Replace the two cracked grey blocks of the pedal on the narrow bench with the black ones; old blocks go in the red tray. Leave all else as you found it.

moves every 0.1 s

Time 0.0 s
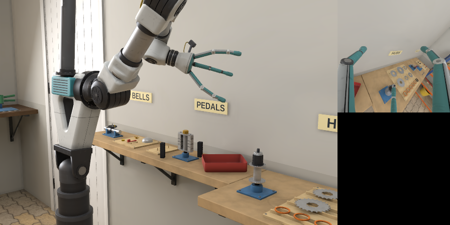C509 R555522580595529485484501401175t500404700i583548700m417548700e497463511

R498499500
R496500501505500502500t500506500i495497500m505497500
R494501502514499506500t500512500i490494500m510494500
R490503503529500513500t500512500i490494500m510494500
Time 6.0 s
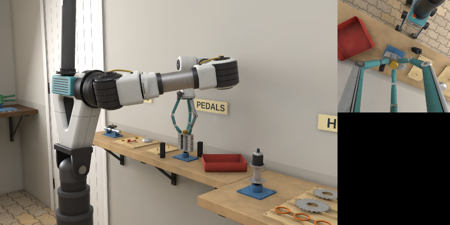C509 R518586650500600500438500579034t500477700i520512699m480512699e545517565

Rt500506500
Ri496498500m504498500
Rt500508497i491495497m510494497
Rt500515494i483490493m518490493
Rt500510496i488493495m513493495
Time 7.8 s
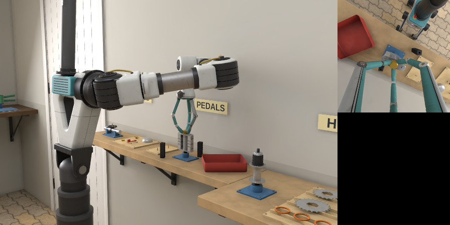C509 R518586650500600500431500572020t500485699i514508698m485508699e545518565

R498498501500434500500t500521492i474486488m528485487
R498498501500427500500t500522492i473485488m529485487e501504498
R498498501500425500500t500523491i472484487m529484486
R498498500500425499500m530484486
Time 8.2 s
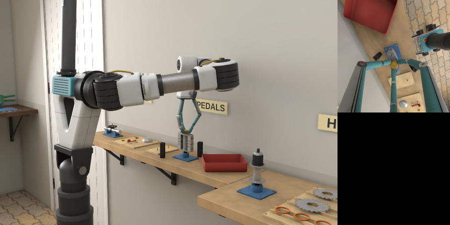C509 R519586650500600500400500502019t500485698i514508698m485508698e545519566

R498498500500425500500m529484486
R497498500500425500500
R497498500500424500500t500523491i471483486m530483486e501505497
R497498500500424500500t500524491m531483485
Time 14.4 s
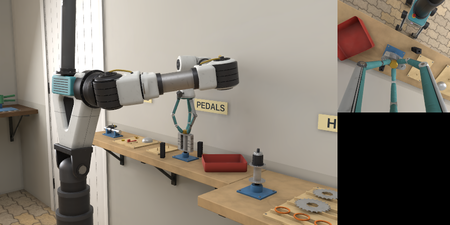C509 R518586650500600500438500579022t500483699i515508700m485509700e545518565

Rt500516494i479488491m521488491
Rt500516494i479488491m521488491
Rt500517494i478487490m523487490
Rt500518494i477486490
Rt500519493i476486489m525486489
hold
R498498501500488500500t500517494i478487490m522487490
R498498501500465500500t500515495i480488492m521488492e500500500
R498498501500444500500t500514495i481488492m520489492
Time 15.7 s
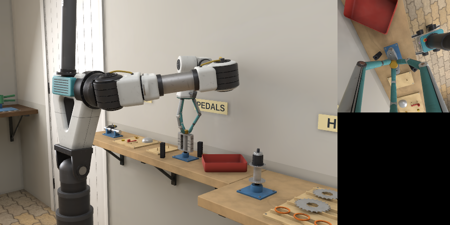C509 R518586650499600500400499501020t500484699i514508699m486508699e545520566

R498498500500425499500i484490494
R498498500500425499500
R498498500500425500500
R498498500500425500500m517491494e501506497
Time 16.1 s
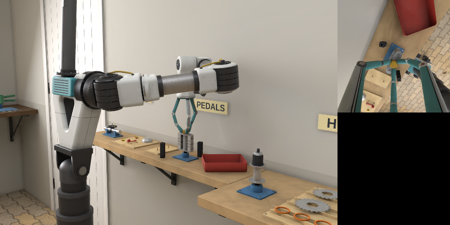C509 R518586650500600500425500434020t500484699i514508699m486508699e545521566

R498498500500425500500
R498498500500425500500
R498498500500425500500e501504496
R499498500500425500500
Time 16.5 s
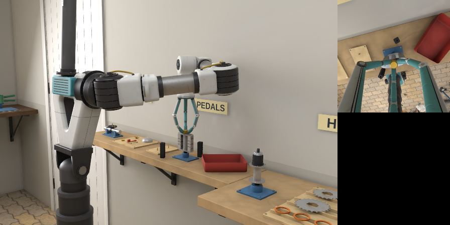C509 R518586650500600500508500400020t500484699i514508699m486508699e546523566

R498498500500425500500
R498498500500425500500
R498498500500425500500e501505497
R498498500500425500500t500512496
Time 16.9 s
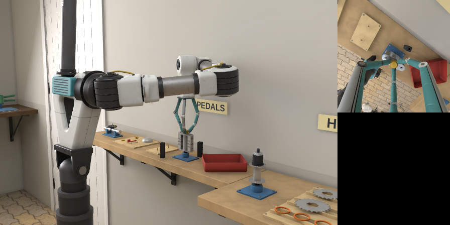C509 R518586650500600500579500439020t500484699i514508699m486508699e546524567

R499498500500425500500
R499498500500425500500
R499498500500426500500e500502498
R498498500500426500500
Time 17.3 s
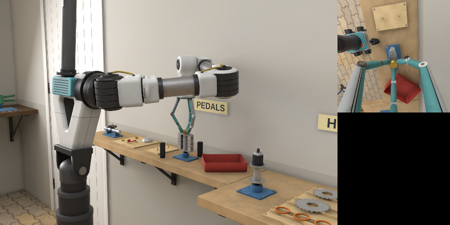C509 R518586650500600500600500508020t500484699i514508699m486508699e546525567

R498498500500425500500
R498499500500425500500
R499498500500425500500
R499498500500438500500t500506498i492494497m509495497
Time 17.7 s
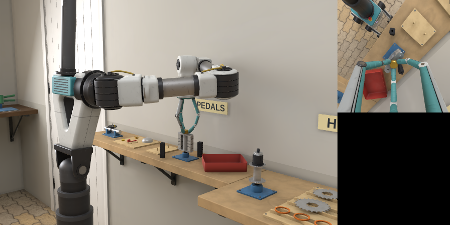C509 R518586650500600500553500585020t500484699i514508699m485508699e546526567

R499498500500460500500t500501500i500500501m500500501
R499499500500481500500t500499500i501501500m499501500
Rt500499500i501501500m499501500
Rt500498499i502501499m499501499
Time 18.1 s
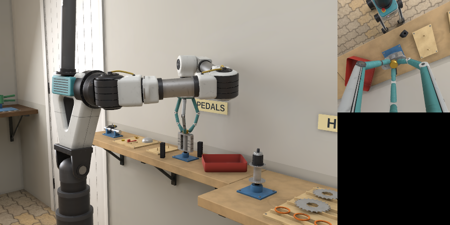C509 R518586650500600500521500598024t500482699i516509700m484509700e546527567

R498499500t500498500i502501500m498502500
Rt500498500
Ri502501500m498501500
R498499500500512500500e500497498
R499499500500534500500t500499501m499501500
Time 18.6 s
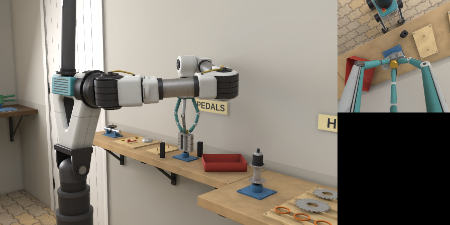C509 R518586650500600500521500598029t500479699i518511699m481510699e546527567

R499499500500556500500i501500500
R499498500500568500500
R498498500500573500500
R498498500500574500500e500496497
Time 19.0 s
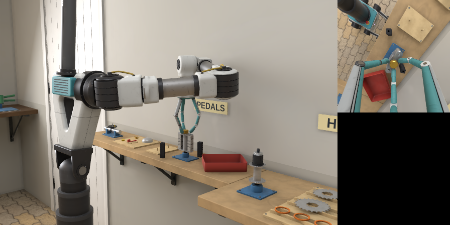C509 R518586650500600500578500563031t500478700i519511699m481511699e546526567

R498499500500575500500
R498499500500575500500t500499500
R498499500500575500500
R499498500500575500500e500496496
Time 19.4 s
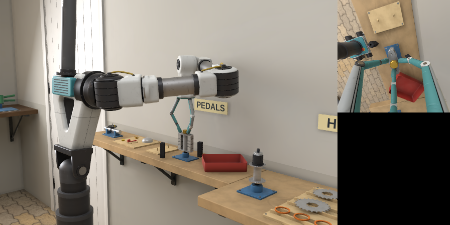C509 R518586650500600500599500484032t500477700i519511699m481511699e546525566

R499499500500575500500
R499499500500575500500
R498499500500575500500
R498499500500575500500e500497497
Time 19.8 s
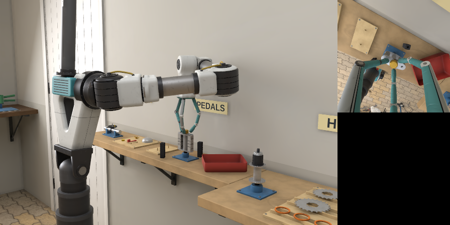C509 R518586650500600500563500422032t500477700i519511699m481511699e546523566

R498499500500574500500
R498499500500574500500
R498499500499574500500
R498498500499575500500e499494500
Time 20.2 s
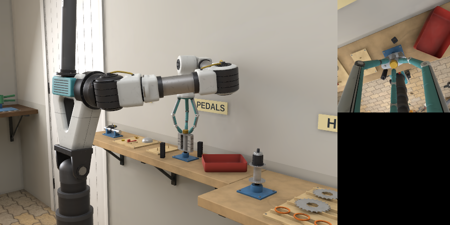C509 R518586650500600500476500403032t500477700i519511699m481511699e546522566

R499498500499575500500
R499498500500575499500
R499499500500575499500
R499500500500575500500e500497496
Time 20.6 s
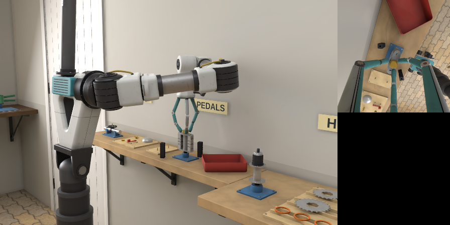C509 R518586650500600500412500453032t500477700i519511699m481511699e545520566

R498499501500575500500
R498499500500575500500
R498499500500575500500
R498499500500575500500
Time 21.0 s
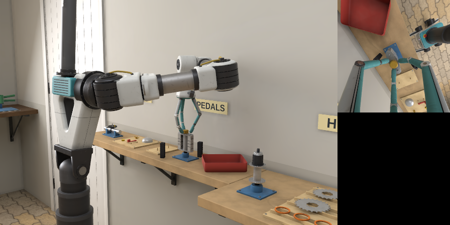C509 R518586650500600500406500534032t500477700i519511699m481511699e545519566

R499498500500562500500
R499498500500540500500e499494498
hold
hold
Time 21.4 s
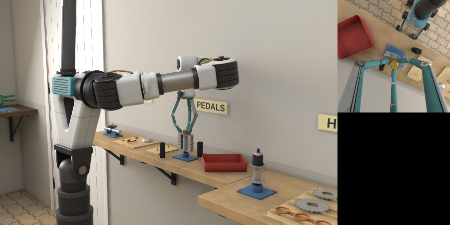C509 R518586650500600500437500578032t500477700i519511699m481511699e545517565

Rt500506500i496498500m504497500
hold
Rt500506500i496498500m504498500
Rt500502499i498499499m502499499
Rt500507497i492495497m509495497
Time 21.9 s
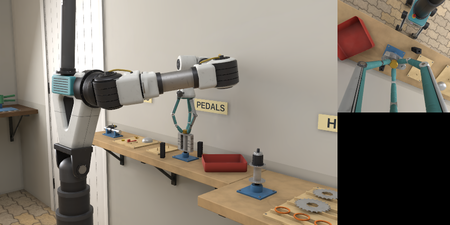C509 R518586650500600500438500579022t500483699i515509699m485509699e545517565

Rt500512495i486491494m515491494
Rt500514496i484490494m517490494
Rt500513496i484491494
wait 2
R498498500500477500500
R498498500500454500500
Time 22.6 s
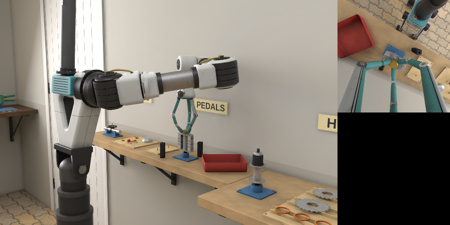C509 R518586650500600500430500572020t500484699i514509699m485507699e545517565

R498498500500435500500
R498498500500428500500
R498498500500426500500e501505498
R498498500500425500500
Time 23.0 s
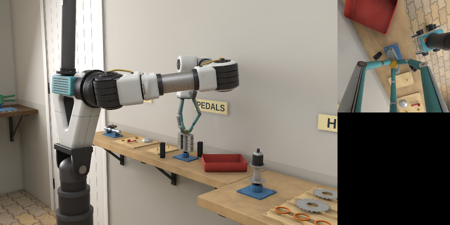C509 R518586650499600500400499501020t500484699i514509699m485507699e545519566

R498498500500425499500
R498498500500425499500i486489494m517492493
R498498500500425500500e501505497
R498498500500425500500
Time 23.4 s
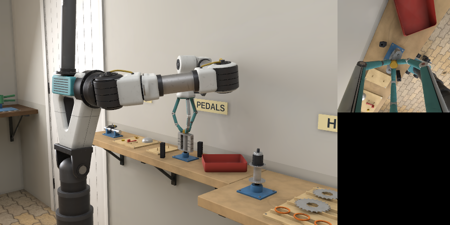C509 R518586650500600500432500427020t500484699i514509699m486508699e545521566

R498498500500425500500
R498498500500425500500
R498498500500425500500e501505497
R499498500500425500500
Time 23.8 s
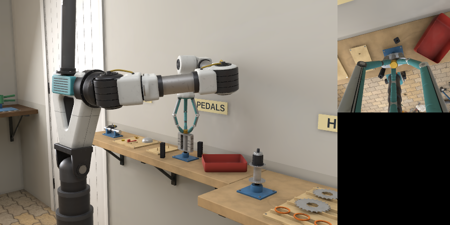C509 R518586650500600500508500400020t500484699i514509699m486508699e545522566

R499498500501426500500
R499498500501426500500e500503498
R499498500500425500500
R498498500500425500500
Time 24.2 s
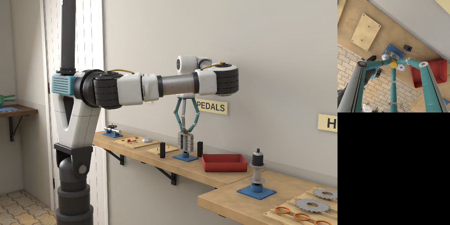C509 R518586650500600500579500439020t500484699i514509699m486508699e546523566

R498498500500425500500
R499498500500425500500
R499498500500425500500e501503496
R498498500500425500500
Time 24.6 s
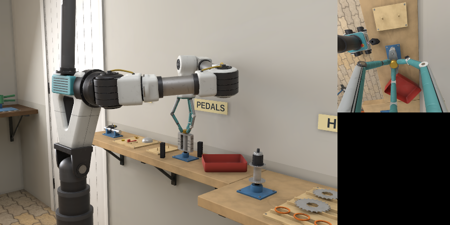C509 R518586650500600500598500518020t500484699i514509699m486508699e546525566

R498498500500425500500
R498498500500425500500
R498498500500425500500
R498498500500429500500t500509497i489492496m513494495e500501499
